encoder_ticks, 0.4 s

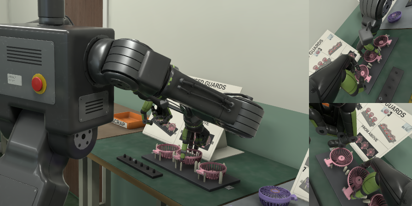R joints 56 43 -76 101 39 -57 60, 520 -137 60, -4 14 -99, 99 13 -2, 84, tips 14 -4 125, 23 96 127, 5 93 127, -10 44 56, -22 42 51. L joints 101 21 -119 100 67 -33 47, 485 -23 142, -1 0 -100, -67 75 1, 11, tips 17 -29 107, 17 -65 108, 7 -44 74, -10 -41 66, -21 -39 60. Torso joints 464. Base. Camera -744 -795 555, 82 52 -22, 54 -84 3
2688,2542,1181,3199,2492,1402,2732,84,14,-4,125,23,96,127,5,93,127,-10,44,56,-22,42,51,3193,2282,692,3185,2812,1668,2588,11,17,-29,107,17,-65,108,7,-44,74,-10,-41,66,-21,-39,60,464,0,0,2048

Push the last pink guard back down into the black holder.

2675,2539,1179,3189,2479,1414,2734,68,14,31,126,22,86,128,5,74,125,-10,44,55,-22,42,51,3193,2282,692,3185,2812,1668,2588,11,17,-29,107,18,-65,107,7,-43,73,-10,-41,66,-21,-39,60,464,0,0,2048
